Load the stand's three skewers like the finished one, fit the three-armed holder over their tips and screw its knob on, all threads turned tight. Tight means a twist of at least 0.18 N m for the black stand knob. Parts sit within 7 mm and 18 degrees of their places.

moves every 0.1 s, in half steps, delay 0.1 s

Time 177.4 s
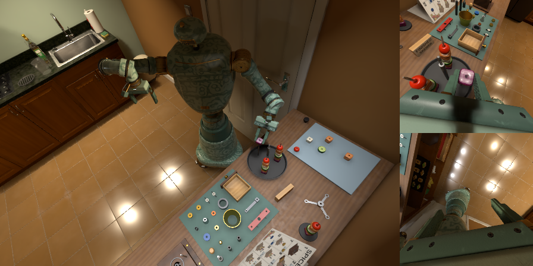C552 R391677439501600500401501515110e338645484 L533740398461572442417499555032e562745486

L501594502e435534540
L501598502e438528538
L503592501e445520532
L503584501
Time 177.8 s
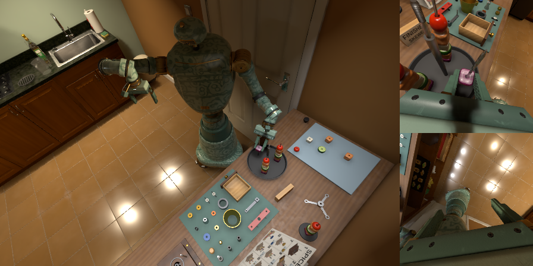C552 R391677439501600500401501515110e338645484 L533763398460572443417499556033e549752494

L502568499
L503552501
L503534501500498500514
L503516501
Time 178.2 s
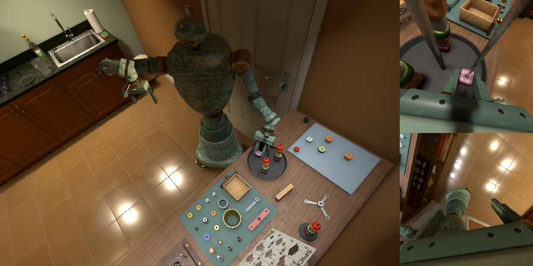C552 R391677439501600500401501515110e338645484 L532775399460572443417499556032e542754498

L500504500
hold
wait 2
L508482512
L517466525e517496516
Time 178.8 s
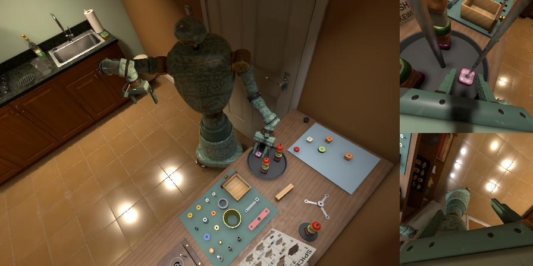C552 R391677439501600500401501515110e338645484 L533777399461572443417499555046e541755499

L531452536499494498500e522494525
L543446536500486500500e523490531
L560452530498474501500e518490531
L575466520498466501497e508494525
